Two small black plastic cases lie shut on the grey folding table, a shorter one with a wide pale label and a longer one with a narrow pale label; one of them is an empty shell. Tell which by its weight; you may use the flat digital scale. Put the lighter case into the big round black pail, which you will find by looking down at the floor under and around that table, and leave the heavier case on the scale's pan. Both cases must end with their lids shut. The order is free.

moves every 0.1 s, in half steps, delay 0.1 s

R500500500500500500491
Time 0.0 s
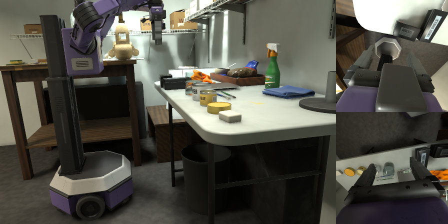C514 R485485548500600500482500598094e422463504 L482489646500600500518500402094e411424690

R501502506498492498500 L494496499
R504504517493478495500 L482492498
R507510529487456492500 L464484494
R509514541481438492500 L445476491
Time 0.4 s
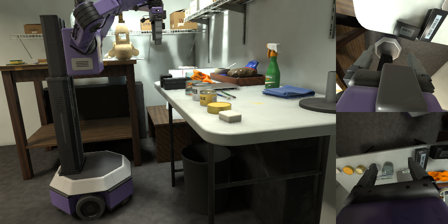C514 R485485549501600498476502597085e422463504 L481488646500600500519500402094e410424690

R510518548477422491500 L425468487
R514520552473412491500 L411462483e439468521
R514522552471406490500 L407460483e445474536
R514522554471402490500 L409460483e458486547
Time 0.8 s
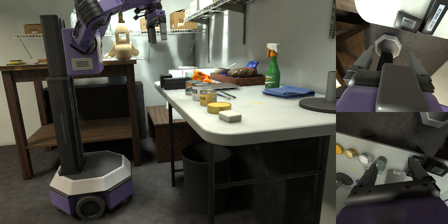C514 R487488556509599488440515579085e425460506 L470483644501600500519500402094e402419691

R515520556469398492500 L421466486e472494549
R515520556468396494500 L439474491e481498540
R515520556466394496500 L459482493e489500527
R515522558464392496500
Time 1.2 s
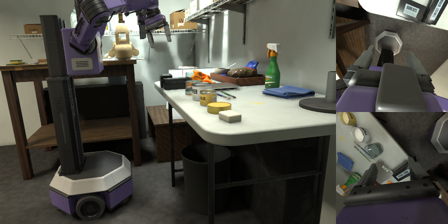C514 R489491565522595480410528533085e428457510 L458478642501600500518500402094e397417698

R515520558464390496500
R517520560462388495500
R517518560462388495500
R517518562460388495500
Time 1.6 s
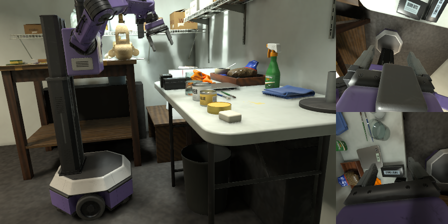C514 R492495574536591478409530473085e430454513 L456478642500600500519500402094e396417700

R515518562460388495500
R514520564461388493500
R514520564463388491500
R512520566465388490500
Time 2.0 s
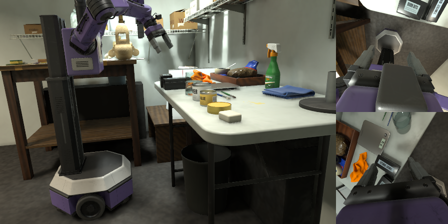C514 R494497583550585486442520421085e432453515 L456478642500600500518500402094e396417700

R512518564467394488500
R509518560471402486500
R508514551477418487500
R505512541485436490500
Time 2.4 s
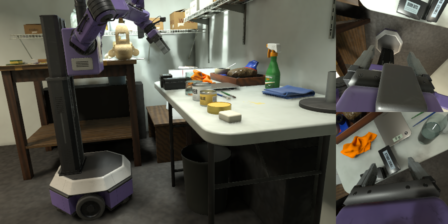C514 R496500593559581501495506400085e433454515 L456478642500600500518500402094e396417700

R503506529491458493500
hold
hold
hold
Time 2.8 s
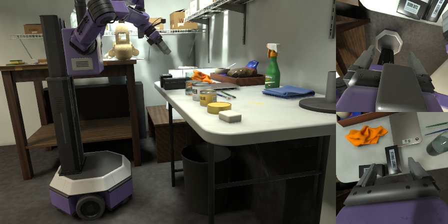C514 R496502598560579511518500402085e433456514 L456478642500600500518500402094e396417700

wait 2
R500504500 L500504500
R500516500e500520498 L500514500e500516500
R500532500e500536498 L500532500e500532500
R500552500e500552498 L500552500e500548502
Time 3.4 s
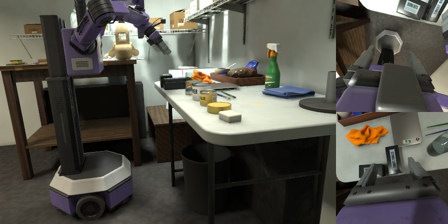C514 R496502598560579511518500402085e433457513 L456478642500600500518500402094e396418700

R500566500e500560498 L500566500e502556502
R500570500e500562498 L500570500e502558502
R500566500e500560498 L500566502e500558502
R500558500e500558500 L500560502e500558500
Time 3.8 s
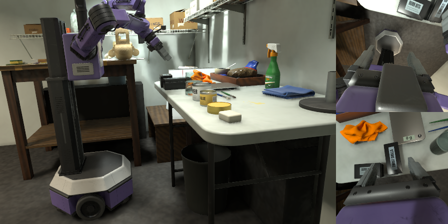C514 R496511598560579511518500402085e433465513 L456487642500600500518500402094e396425700

R500556500e498558500 L500558500e500558500
R500556500e498558500 L500556500e500558500
R500556500e498558500 L500556500e500558500
R500556500e498558500 L500554500e500558500
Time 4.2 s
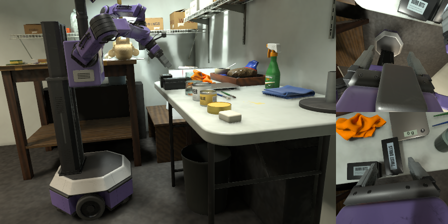C514 R496520598560579511518500402085e433474513 L456496642500600500518500402094e396434700

R500548500e498556500 L500548500e498558500
R500534500e498546500 L498534500e498548500
Re498528500
hold
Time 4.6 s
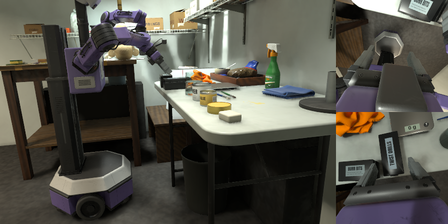C514 R497528598560579511518500402085e433483513 L456504642500600500518500402094e396443700

hold
L500502500
hold
hold
R503520504
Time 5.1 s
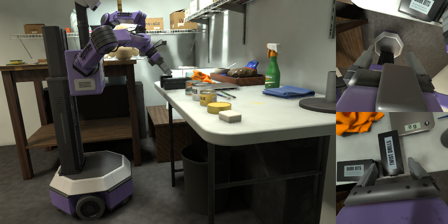C514 R497529598560579511518500402085e433484513 L456505642500600500519500402094e396445700

R509540507500498498500
R517564508
R523576507
R524572505
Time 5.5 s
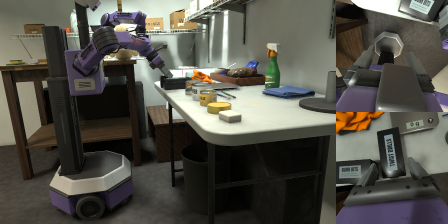C514 R498535598561579511519500402085e434485514 L456505642500600500518500402094e396445700

R522564505
R516550504
R514540504
R508526501
